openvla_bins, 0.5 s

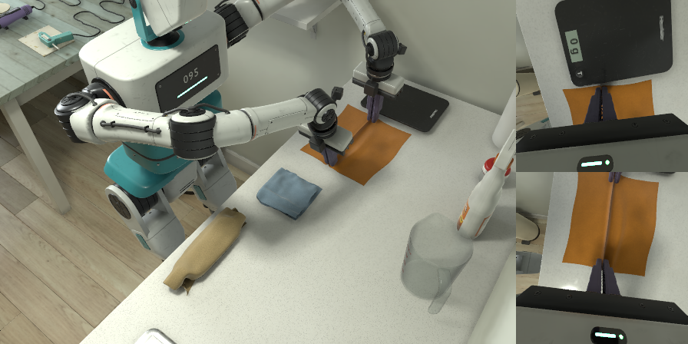R 195 -33 1258, 24 43 87, 78 45 -44, 4. L 335 -161 1374, 10 59 80, 77 46 -44, 3. Base. Camera 1837, -3 -68 -74

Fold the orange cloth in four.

128 128 128 128 128 128 13 128 128 128 128 128 128 12 128 128 128
